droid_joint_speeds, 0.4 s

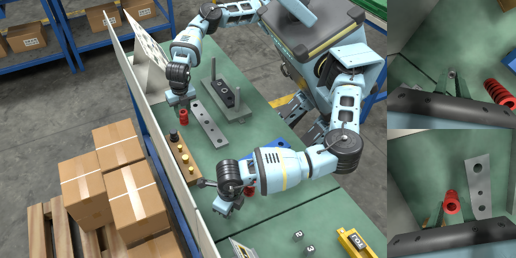R joints 129 -2 -110 57 -70 79 -41, 592 21 909, 0 0 -100, -99 -12 0, 37. L joints 122 60 -100 74 93 -84 -36, 567 482 881, 0 0 -100, -77 -64 -1, 19. Torso joints 382. Base. Camera 744 922 1811, -14 -66 -74, -96 28 -7

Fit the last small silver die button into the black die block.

[0.11, 0.12, 0.05, 0.13, 0.03, 0.07, 0.01, 1.00, 0.11, 0.05, 0.06, 0.30, -0.01, -0.15, 0.25, 1.00, 0.000, 0.000, 0.000, 0.000]
